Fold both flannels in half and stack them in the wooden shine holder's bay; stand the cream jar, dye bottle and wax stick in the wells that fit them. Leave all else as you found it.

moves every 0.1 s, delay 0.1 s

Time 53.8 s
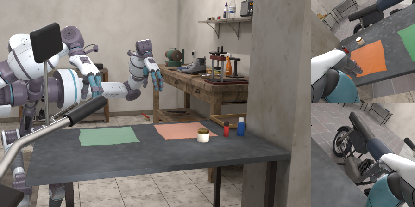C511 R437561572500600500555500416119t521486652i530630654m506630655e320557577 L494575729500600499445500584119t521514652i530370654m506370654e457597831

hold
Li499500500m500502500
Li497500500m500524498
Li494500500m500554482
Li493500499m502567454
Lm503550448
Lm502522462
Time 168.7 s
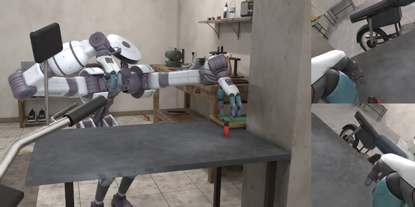C511 R451566635500600499546500411036t523519641i523597642m509554593e336563665 L585591637500600501450499587054t521479653i530405655m505405655e583564772

hold
hold
hold
L501501499
hold
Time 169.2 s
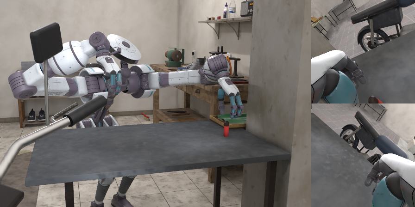C511 R451566635500600499546499411036t523519641i523597642m509554593e336563665 L585591637500600500450500587054t521479653i530405655m505405655e583564773

L500500500
hold
hold
L498511502t500497500i500503500m500503500
L495522503t500494500i500505500m500505500
L497528502m500505500
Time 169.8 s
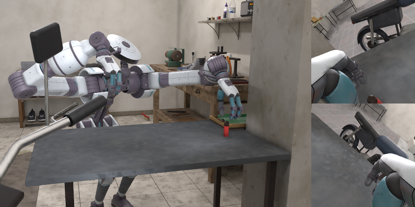C511 R451566635500600499546499411036t523519641i523597642m509554593e336563665 L584595638500600500450501587049t521477653i530408655m506408655e584567773

L499525501t500499500i500502500m500501500
L500520500t500495499i500504499m500502499
L500516500t500499500i500501500m500501500
L499512500t500497500i500504500m500502500e501503501
L499510500t500501500i500499500m500500501
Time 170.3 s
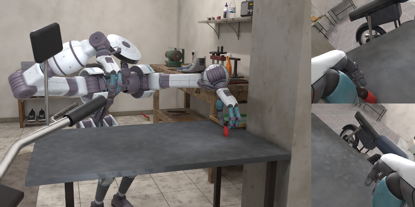C511 R451566635500600499546499411036t523519641i523597642m509554593e336563665 L584605638500600500450501587041t522472653i530412654m506411654e585572774

L500506500t500501500
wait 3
Lm500500499
hold
L500499501
hold
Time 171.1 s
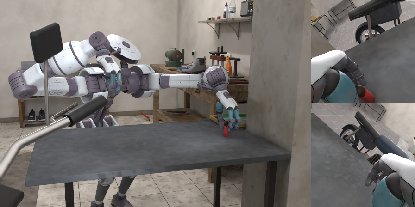C511 R451566635500600499546499411036t523519641i523597642m509554593e336563665 L584607638500600500450500587042t521473653i530411654m506411654e586572775

hold
L500499500
hold
Lt500499500i500501500m500501500
Lt500496500i500504500m500504500
hold
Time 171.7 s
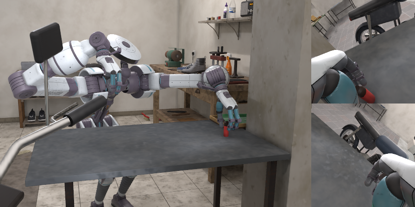C511 R451566635500600499546499411036t523519641i523597642m509554593e336563665 L584607638500600500450500587042t521473653i530411654m506411654e586572775

Li500504500m500504500
Lt500497500i500504500m500504500
Li500504500m500504500
Lt500497500i500504500m500504500
Lt500497500i500504500m500504500
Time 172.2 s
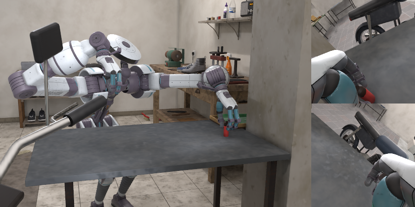C511 R451566635500600499546499411036t523519641i523597642m509554593e336563665 L584607638500600500450500587031t522468653i530418654m506417654e586572775

Li500504500m500504500
Lt500497500i500504500m500504500
Lt500497500i500504500m500504500
Lt500497500i500504500m500504500
Lt499497500i499500500m500504500
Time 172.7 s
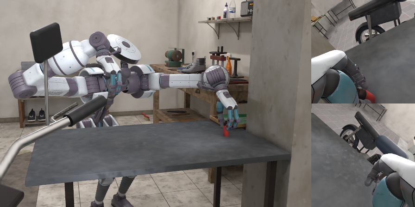C511 R451566635500600499546499411036t523519641i523597642m509554593e336563665 L584607638500600500450500587021t522465653i530423654m506423654e586572775

Lt500502500i500499500m500504500
Lt500502500m500504500
Lm500504500
Lm500505500
Lm500505500
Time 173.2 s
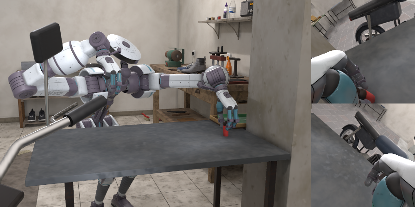C511 R451566635500600499546499411036t523519641i523597642m509554593e336563665 L584607638500600500450500587019t521466653i530423655m506429654e586572775

Lm500505500
Lt500496500i500502500m500500499
Lt500492499i500505499m500500499
hold
Lt500493498i500505498m500501499
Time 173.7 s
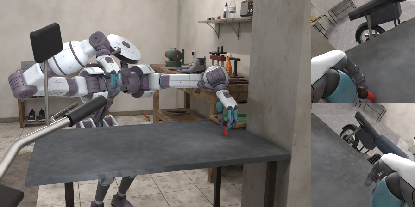C511 R451566635500600499546499411036t523519641i523597642m509554593e336563665 L584607638500600500450500587016t522464653i530423655m506433654e586572775

L500495500t501493498i499506498m500502499
L500486500t501492498
L500470500t501491498i499508498m501503499
L499456500e495478496
L499448500t502490498i500509498e493472495
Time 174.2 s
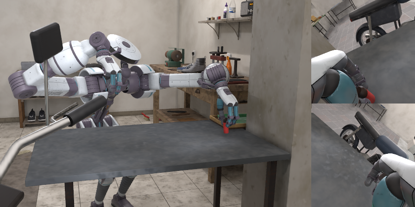C511 R451566635500600499546499411036t523519641i523597642m509554593e336563665 L584601638500600500450500587014t521463653i530424655m506433653e585570774

L499451500e492474494
L500469500i500509497
Lt501489497m500503499
Lt501488497
L501501499i499509497
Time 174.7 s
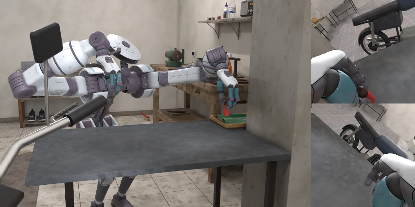C511 R451566635500600499546499411036t523519641i523597642m509554593e336563665 L584582639500600500450500587013t522463653i530424655m506434653e582560772

L500499504i499510497
L497499523500498500500t502487497
L494500544500497500500
L494500556500496500500e523502548
L494499557500496501500e520499548
